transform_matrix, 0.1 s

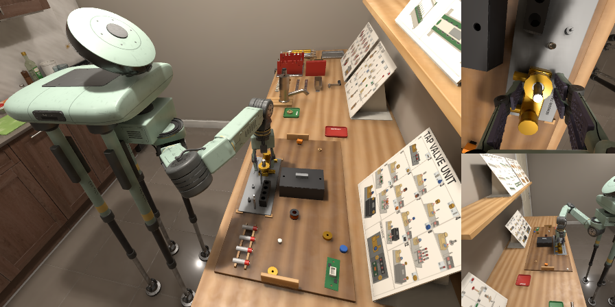R 565 77 67, 0 0 -100, -97 -23 0, 51. Base. Camera 723 -694 727, -28 75 -60, 96 26 -12
matrix: 0.227 -0.974 -0.003 0.565 -0.974 -0.227 -0.004 0.077 0.003 0.004 -1.000 0.067; gripper: 0.051
base: 0.000 0.000 0.000

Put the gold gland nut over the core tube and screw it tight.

matrix: 0.261 -0.965 -0.003 0.565 -0.965 -0.261 -0.004 0.076 0.003 0.004 -1.000 0.068; gripper: 0.059
